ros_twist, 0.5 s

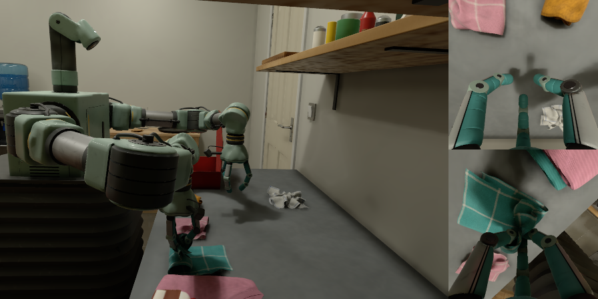R 350 -191 53, 0 0 -100, -100 -5 0, 0, tips 0 -13 148, 4 2 148, -6 2 148. L 519 90 114, 0 0 -100, -50 87 0, 40, tips 0 28 146, 24 -14 147, -24 -14 147. Base. Camera 386 -898 443, 10 98 -20, 100 -9 4

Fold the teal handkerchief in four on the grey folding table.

right_twist: {linear: {x: 0.068, y: 0.011, z: -0.030}, angular: {x: -0.01, y: 0.00, z: 0.07}}
right_gripper: {position: 0.017}
right_thumb: {thumb_x: 0.000, thumb_y: 0.000, thumb_z: 0.000}
right_index: {index_x: 0.000, index_y: 0.000, index_z: 0.000}
right_middle: {middle_x: 0.000, middle_y: 0.000, middle_z: 0.000}
left_twist: {linear: {x: 0.000, y: 0.000, z: 0.000}, angular: {x: 0.00, y: 0.00, z: 0.00}}
left_gripper: {position: 0.040}
left_thumb: {thumb_x: 0.000, thumb_y: 0.000, thumb_z: 0.000}
left_index: {index_x: 0.000, index_y: 0.000, index_z: 0.000}
left_middle: {middle_x: 0.000, middle_y: 0.000, middle_z: 0.000}
cmd_vel: {linear: {x: 0.000, y: 0.000}, angular: {z: 0.000}}
